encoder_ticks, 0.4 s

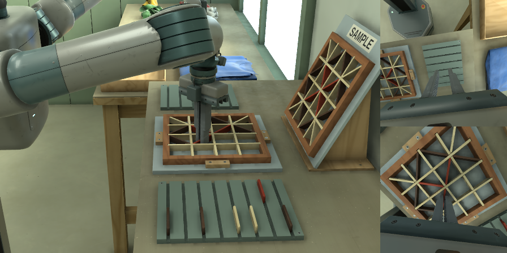R joints 109 13 -111 103 -75 71 40, 540 12 19, 0 0 -100, 71 -71 0, 5. L joints 121 61 -105 109 -72 96 -132, 529 371 156, 0 0 -100, 0 100 0, 30. Torso joints 601. Camera 455 -1127 602, 4 90 -43, 100 -4 0
3290,2196,789,3224,1196,2851,2498,5,3423,2736,852,3293,1227,3142,545,30,601

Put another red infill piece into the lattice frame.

3292,2197,790,3230,1195,2851,2503,18,3425,2737,852,3294,1228,3144,546,30,600
